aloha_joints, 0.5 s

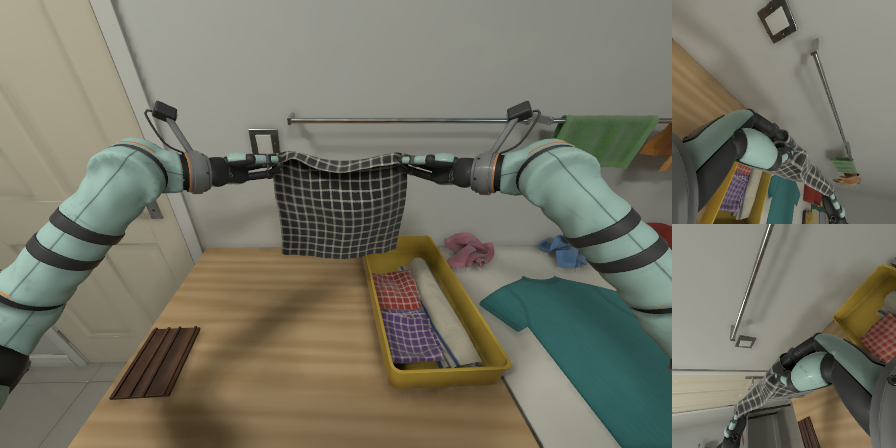R joints 63 56 -19 102 101 -58 140, 586 -115 447, 17 97 17, 79 -3 -61, 0, tips 13 43 101, 19 45 106, 7 46 107. L joints 64 52 -18 101 97 -61 142, 590 109 446, 17 -97 18, -79 -3 61, 0, tips 13 -41 101, 18 -46 105, 3 -41 102. Torso joints 234. Base. Head 0 24. Camera 161 5 580, 85 0 -53, 0 -100 0
[1.120, 0.912, -0.309, 1.765, 1.702, -1.064, 2.473, 0.00, 0.013, -0.041, 0.101, 0.018, -0.046, 0.105, 0.003, -0.041, 0.102, 1.105, 0.986, -0.326, 1.780, 1.754, -1.011, 2.442, 0.00, 0.013, 0.043, 0.101, 0.019, 0.045, 0.106, 0.007, 0.046, 0.107, 0.234, 0.000, 0.000, 0.000, -0.001, 0.420]

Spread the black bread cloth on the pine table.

[1.127, 0.908, -0.316, 1.766, 1.693, -1.066, 2.482, 0.00, 0.017, -0.064, 0.087, 0.016, -0.026, 0.094, 0.004, -0.036, 0.099, 1.098, 0.990, -0.319, 1.778, 1.763, -1.011, 2.433, 0.00, 0.017, 0.066, 0.086, 0.016, 0.023, 0.094, 0.004, 0.035, 0.099, 0.234, 0.000, 0.049, 0.000, -0.001, 0.421]
